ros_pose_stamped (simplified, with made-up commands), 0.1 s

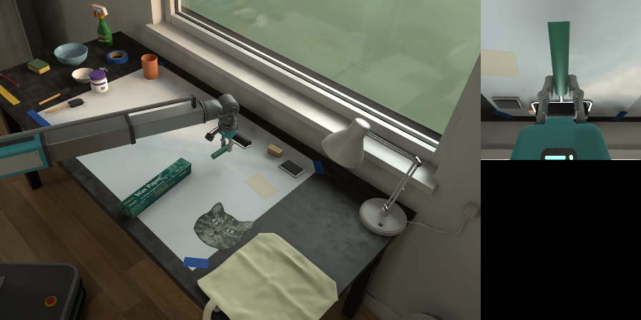R 914 402 96, 0 0 -100, -75 66 0, 21. Camera 921 -892 1196, 3 74 -67, 100 0 4
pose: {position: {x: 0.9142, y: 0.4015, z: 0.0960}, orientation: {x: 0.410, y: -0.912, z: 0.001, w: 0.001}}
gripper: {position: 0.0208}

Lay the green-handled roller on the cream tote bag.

pose: {position: {x: 0.9275, y: 0.3512, z: 0.0967}, orientation: {x: 0.410, y: -0.912, z: 0.003, w: 0.001}}
gripper: {position: 0.0011}
